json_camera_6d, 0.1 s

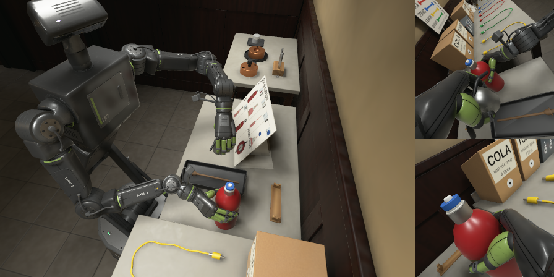R 79 239 910, 86 7 51, 34 68 -66, 90, tips 15 -7 124, 21 102 125, 4 95 126, -13 97 122, -28 99 105. L 45 29 947, -1 69 73, -5 -73 69, 41, tips 15 -19 124, 21 -76 126, 3 -75 126, -13 -68 122, -27 -70 109. Base. Camera 966, 1 -69 -72
{"right": {"position": [0.079, 0.239, 0.910], "rotation": [0.391, -0.733, -0.556, 0.337, 0.676, -0.655], "gripper": 0.090, "thumb": [0.015, -0.007, 0.124], "index": [0.021, 0.102, 0.125], "middle": [0.004, 0.095, 0.126], "ring": [-0.013, 0.097, 0.122], "little": [-0.028, 0.099, 0.105]}, "left": {"position": [0.045, 0.029, 0.947], "rotation": [-0.999, 0.024, -0.042, -0.047, -0.726, 0.686], "gripper": 0.041, "thumb": [0.015, -0.019, 0.124], "index": [0.021, -0.076, 0.126], "middle": [0.003, -0.075, 0.126], "ring": [-0.013, -0.068, 0.122], "little": [-0.027, -0.070, 0.109]}, "base": [0.000, 0.000, 0.000]}

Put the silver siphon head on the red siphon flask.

{"right": {"position": [0.079, 0.239, 0.911], "rotation": [0.394, -0.731, -0.557, 0.338, 0.679, -0.652], "gripper": 0.075, "thumb": [0.016, 0.033, 0.125], "index": [0.021, 0.088, 0.128], "middle": [0.004, 0.076, 0.125], "ring": [-0.013, 0.090, 0.123], "little": [-0.028, 0.099, 0.106]}, "left": {"position": [0.052, 0.038, 0.897], "rotation": [-0.994, 0.072, -0.080, -0.107, -0.727, 0.679], "gripper": 0.026, "thumb": [0.018, -0.053, 0.113], "index": [0.020, -0.053, 0.120], "middle": [0.004, -0.062, 0.121], "ring": [-0.013, -0.068, 0.122], "little": [-0.027, -0.070, 0.109]}, "base": [0.000, 0.000, 0.000]}
